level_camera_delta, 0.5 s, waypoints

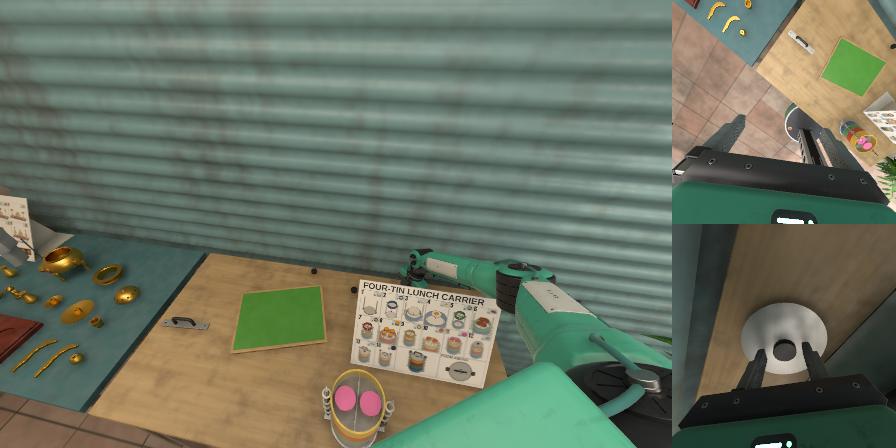R 279 874 583, -15 99 -7, 47 0 -88, 52. L -547 287 240, 0 100 0, 94 0 34, 110. Base. Head -20 40. Camera 908, 0 65 76, 100 0 0

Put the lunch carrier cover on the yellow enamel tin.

R500505500 L500500500 B500500500 E500500
